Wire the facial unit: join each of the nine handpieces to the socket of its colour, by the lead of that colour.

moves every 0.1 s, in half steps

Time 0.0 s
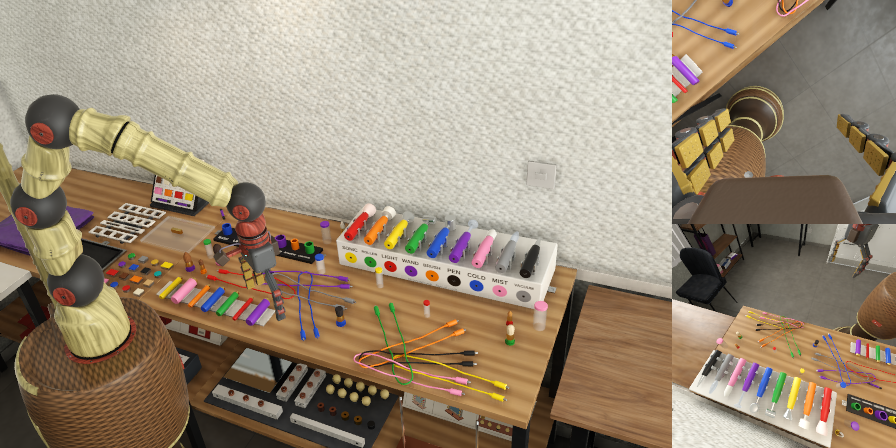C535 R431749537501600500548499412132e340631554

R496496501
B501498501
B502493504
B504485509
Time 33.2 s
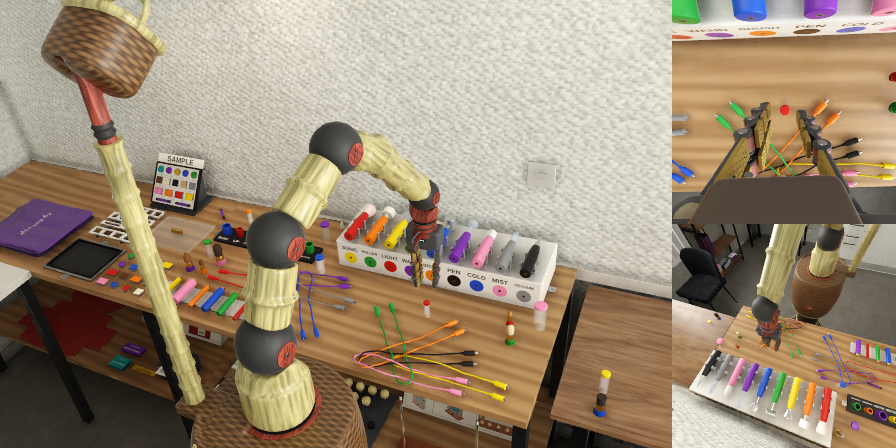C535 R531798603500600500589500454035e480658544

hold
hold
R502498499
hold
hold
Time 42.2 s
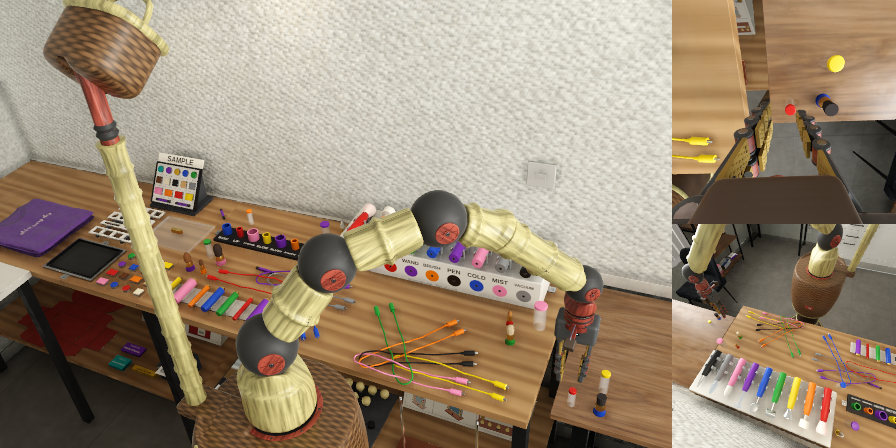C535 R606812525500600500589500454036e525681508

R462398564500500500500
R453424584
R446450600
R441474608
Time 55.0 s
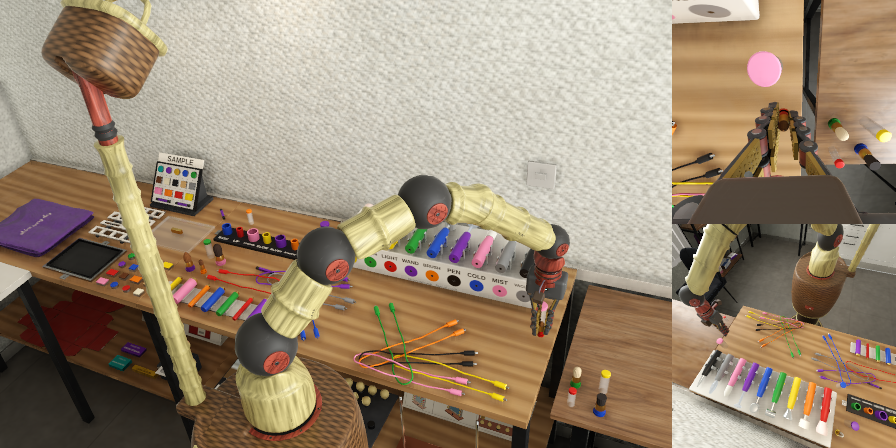C535 R600813562499600501589501454012e521684528

R610506447
R601516451
R576542463
R549564477
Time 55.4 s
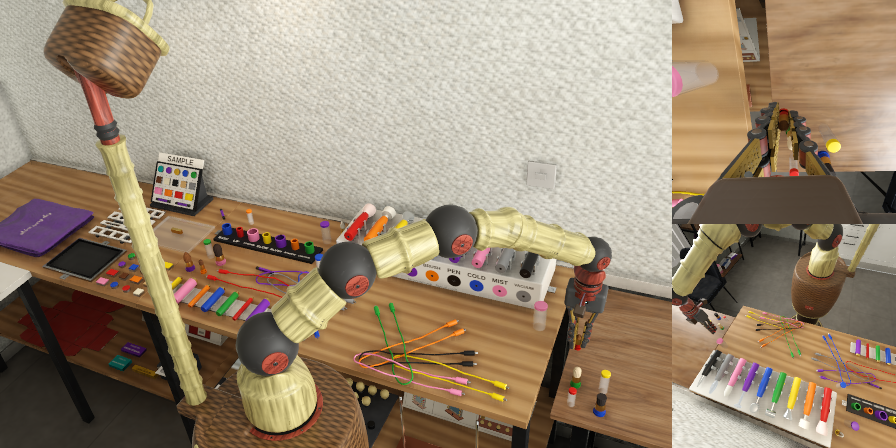C535 R622820552499600500589501454012e532700523

R522570490
R506560498
R494546500
R494532500
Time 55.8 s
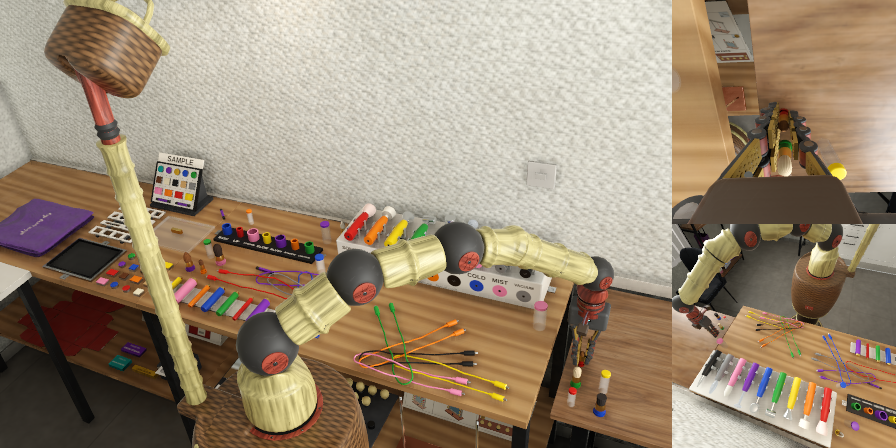C535 R624832551500600500589500454012e536712523

R496512501
R498502501
hold
hold
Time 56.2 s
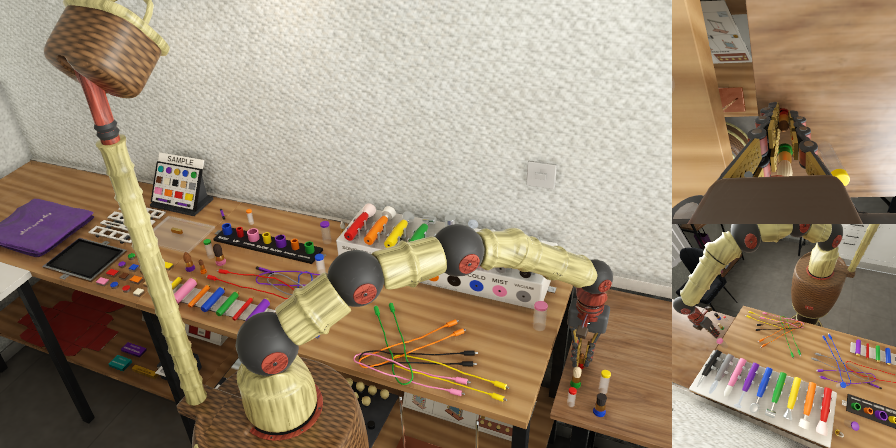C535 R624834551500600500589500454012e536713523

hold
R495498498
R495500498
R495502498
R497502499
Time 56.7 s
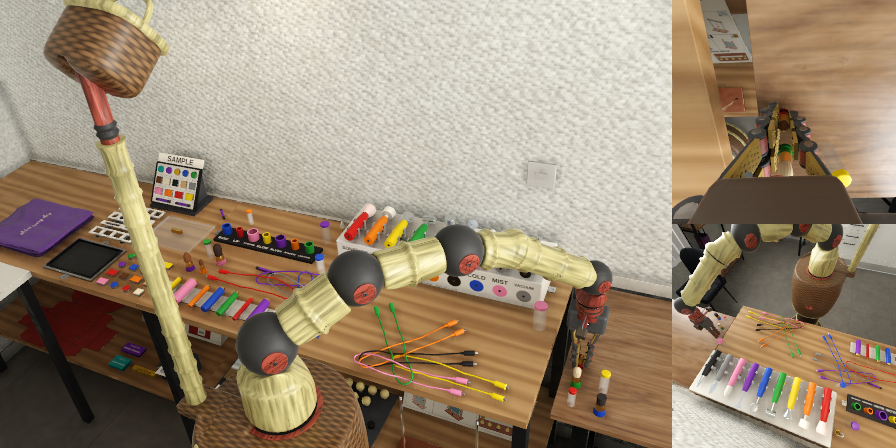C535 R624834551500600500589500454012e536713523

R497496499
hold
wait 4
R496496500500500500517
hold
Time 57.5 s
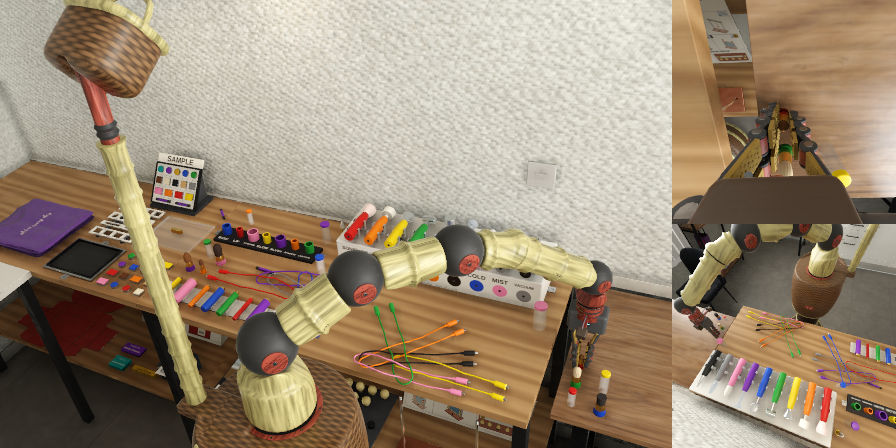C535 R624834551500600500589500454012e536713523

hold
R497496499
hold
hold
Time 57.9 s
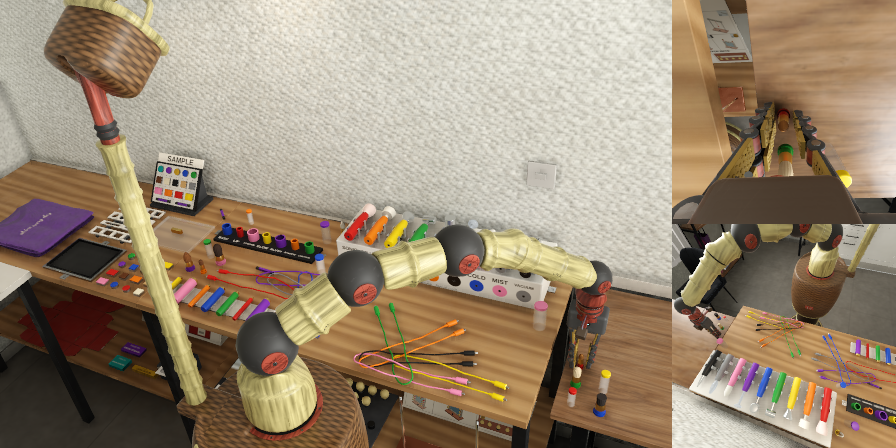C535 R624835551500600500589500454029e536714523

hold
hold
R497472499
R496444500502500499493
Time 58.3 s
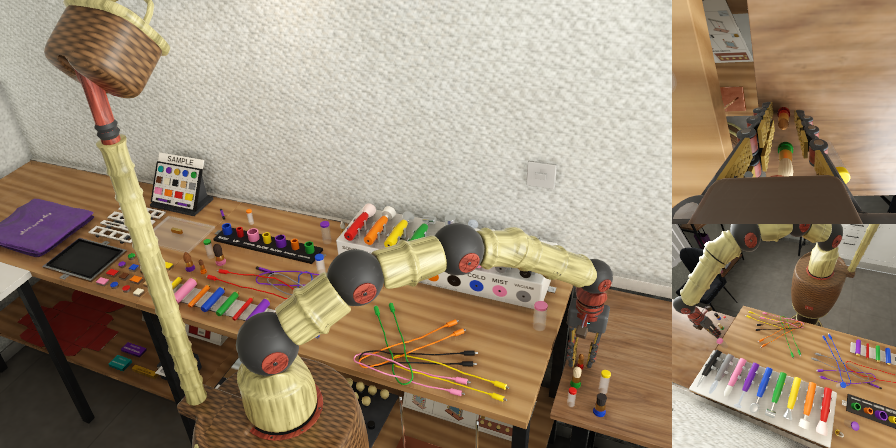C535 R624832551500600500589500454029e536712523

R490404502
R480382503
R467368508498506501500
R449372513498514501500
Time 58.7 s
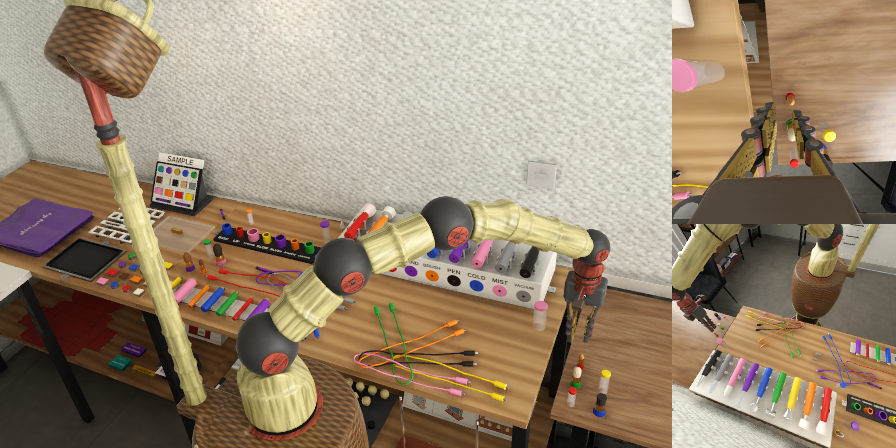C535 R619808552501600501587499452022e530695522

R424394525498522501500
R397420533499526503500
R376454541499530503500
R368476542501534502500
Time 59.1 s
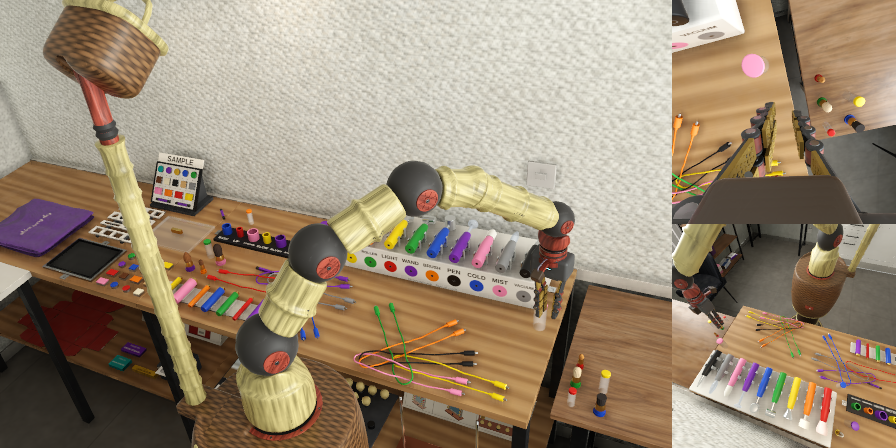C535 R598794560502600500576499435022e516673524

R364492541501536502500
R366496542499536503500
R366500542500536504500
R366500542501534504500
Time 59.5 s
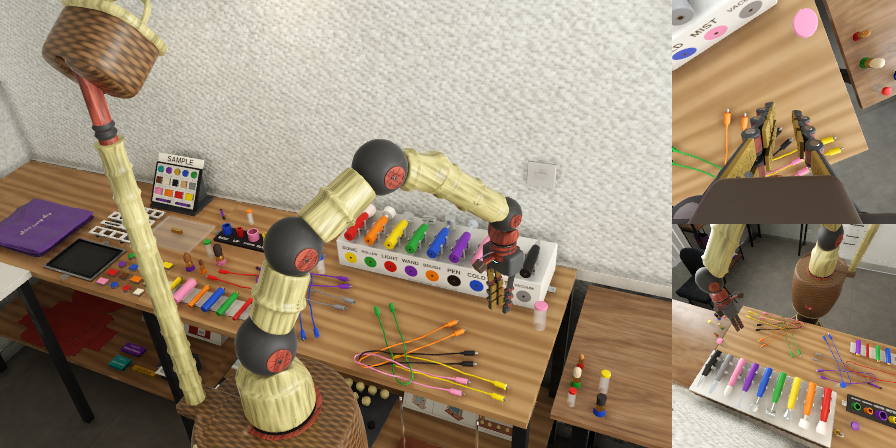C535 R571794569501600500557500418022e500662527

R370498541501530502500
R376498539501524502500
R401498531499518503500
R433498521501510502500
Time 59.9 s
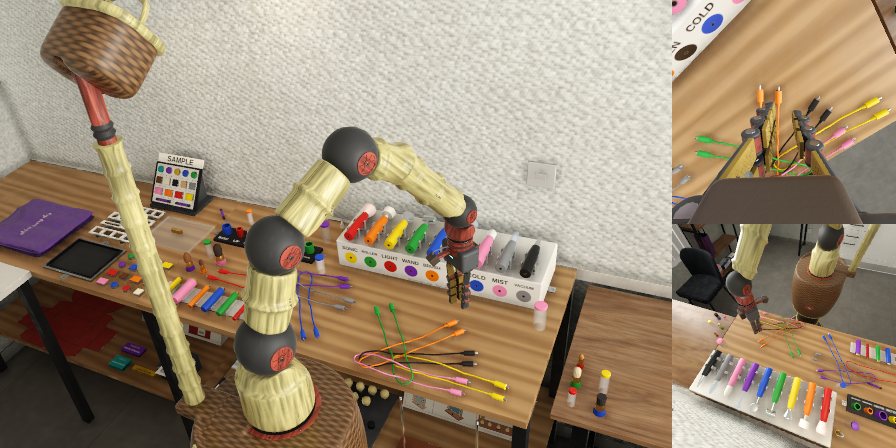C535 R548794577501600500543499410022e487655530

R467498508501504502500
R487498501
hold
hold
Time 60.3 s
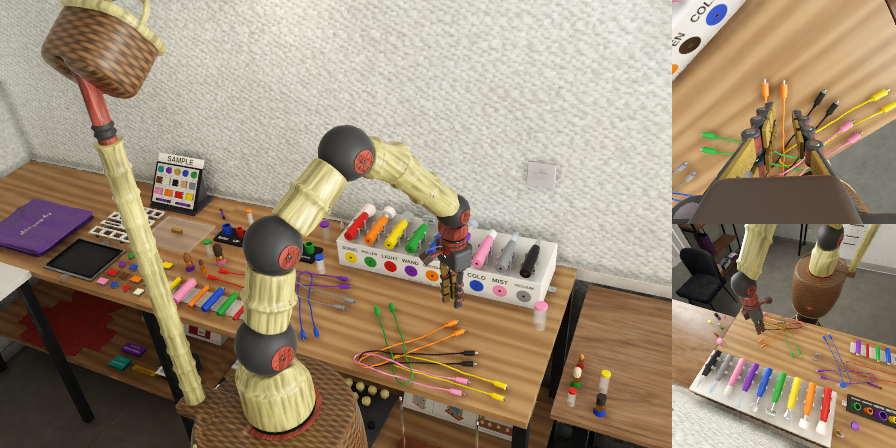C535 R545795578501600500543500410022e485654530

hold
R500514500500502500500
R500534500500504500500
R500560500501506502500
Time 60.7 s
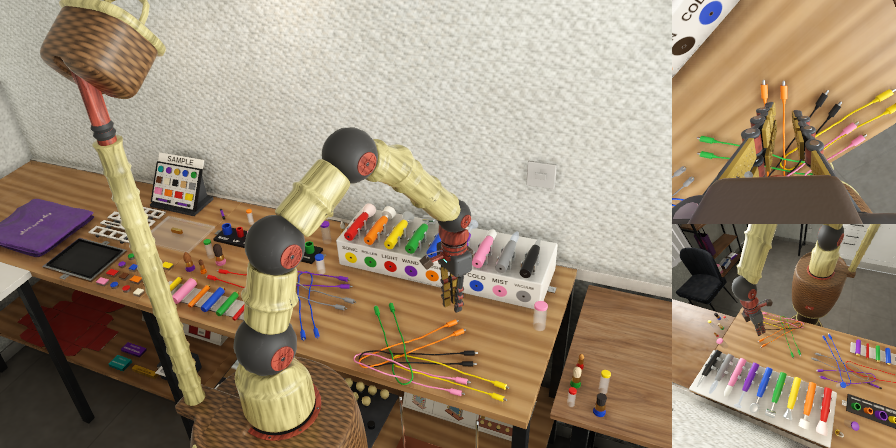C535 R546800578500600500541500409022e487656531

R500574500500508500500
R499580498500506500500
R497574499
R497560499
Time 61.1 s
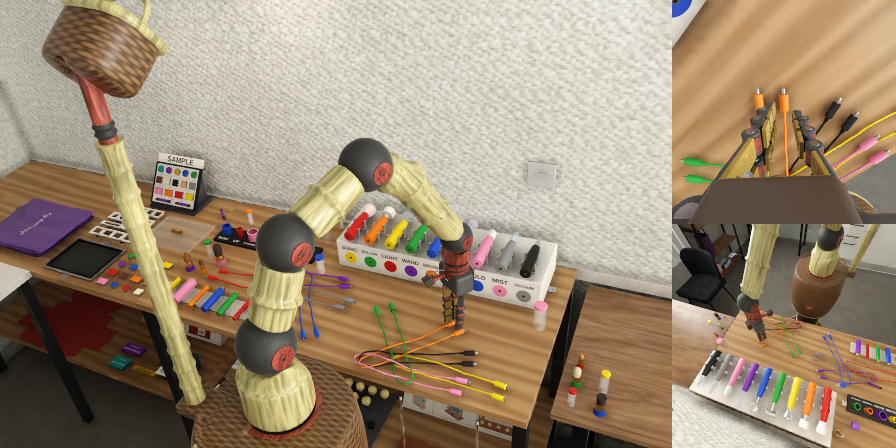C535 R546816578499600500538500407022e493665536

R497550497
R497536499
R497524499
R498510501
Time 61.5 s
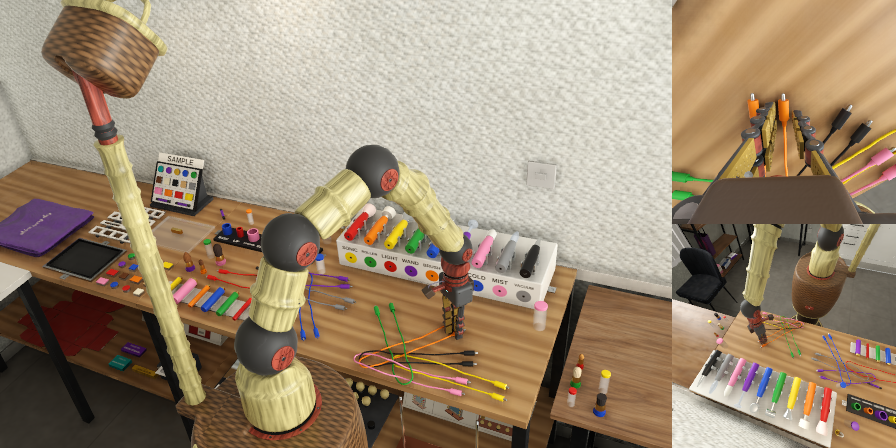C535 R546824578500600500538500407022e497671539

hold
hold
R497496499500500500478
hold
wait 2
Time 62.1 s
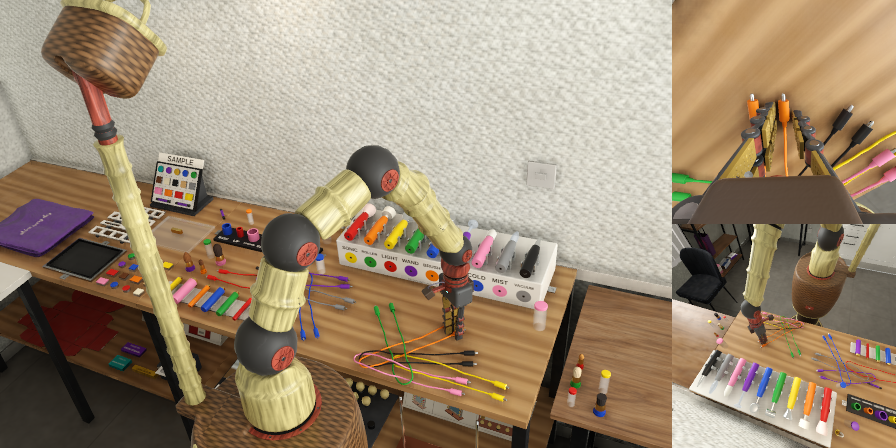C535 R546824578500600500538501407022e497671539

hold
hold
hold
hold
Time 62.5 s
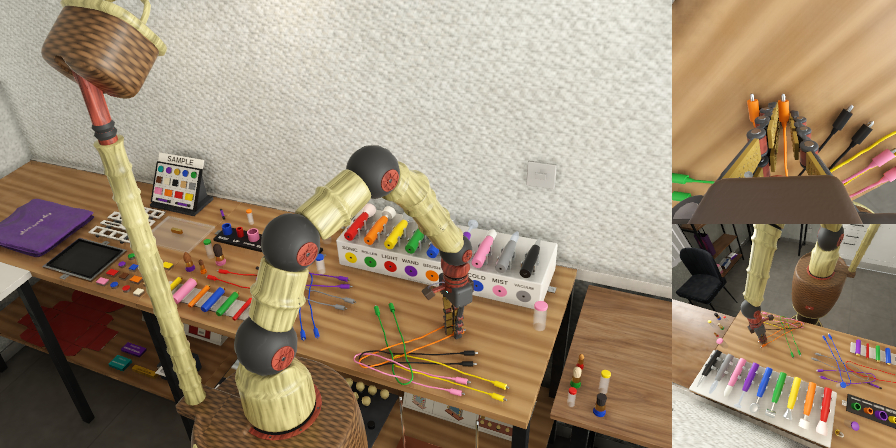C535 R546824578500600500538501407013e497671539

hold
hold
R497472499
R495444498500498500500
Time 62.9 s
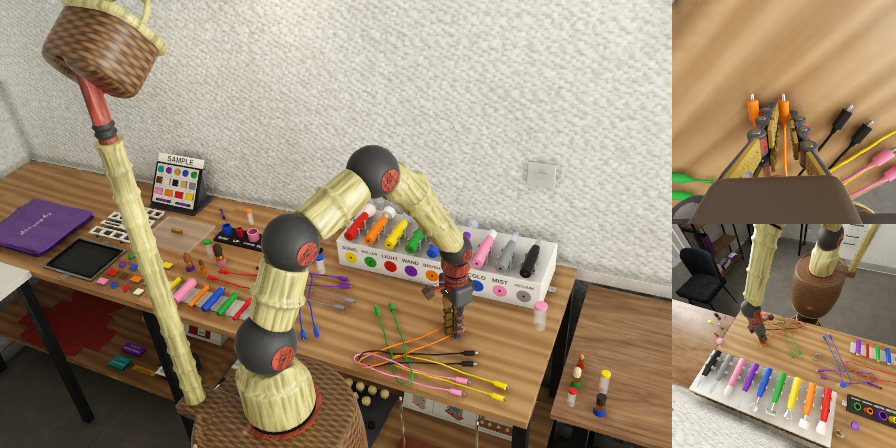C535 R546823578500600500538500407012e496670539

R487406501500486500500
R473386508500470500500
R457394538500450500500
R438422568498434501500
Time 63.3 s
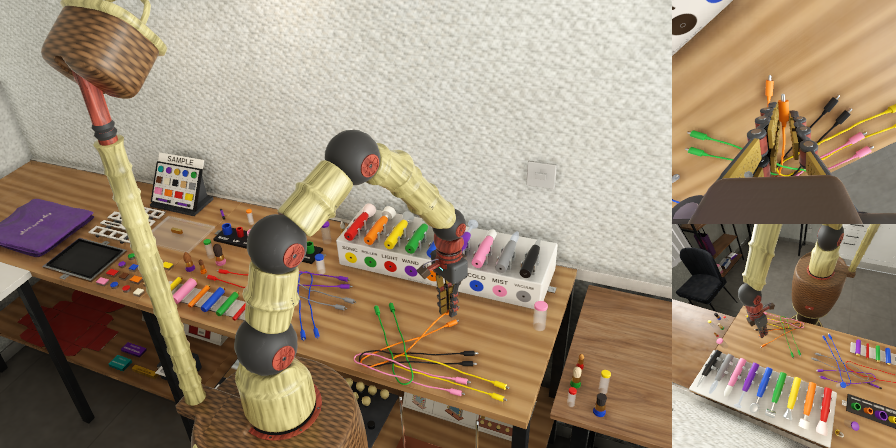C535 R541803581500600501556501417012e486657534

R436466602498428501500
R440506617498434501500
R459542618501452502500
R482558610503472501500
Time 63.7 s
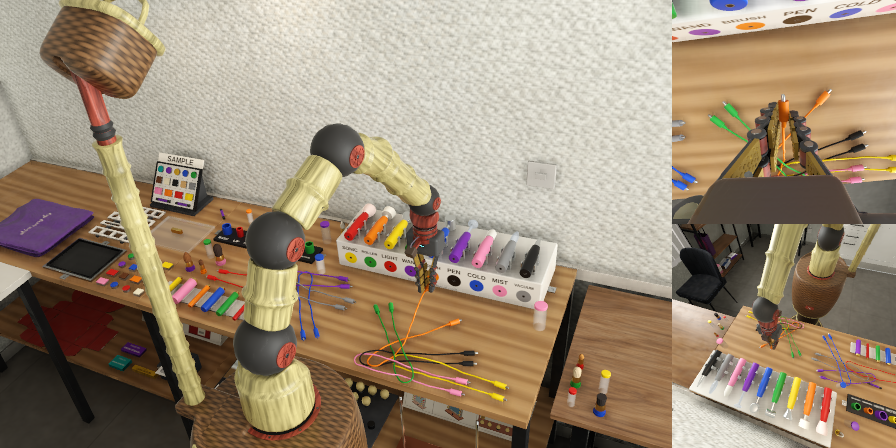C535 R530802604500600499586499449012e481661546

R499560588503486501500
R509554569
R512540549
R510528532
